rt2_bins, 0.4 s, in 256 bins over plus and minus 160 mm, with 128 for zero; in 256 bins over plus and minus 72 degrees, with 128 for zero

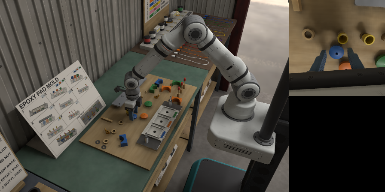R 561 207 38, -1 0 -100, 8 -100 0, 50. Base. Camera 96 1122 986, 31 -71 -63, -92 -40 0

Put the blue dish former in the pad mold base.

0 128 128 126 128 128 129 186 128 128 128
